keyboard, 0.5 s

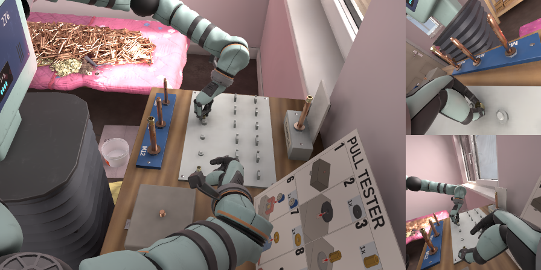R 27 497 383, -58 57 58, 70 0 71, 21, tips 13 16 105, 12 62 105, 5 37 62. L 28 652 701, 0 100 0, 71 0 71, 3, tips 13 -28 104, 13 -49 105, 5 -37 60. Base. Camera 668, 3 72 69, 100 -4 0

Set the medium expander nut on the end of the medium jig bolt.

L> a1 r17 x2 middle 0 0 -3
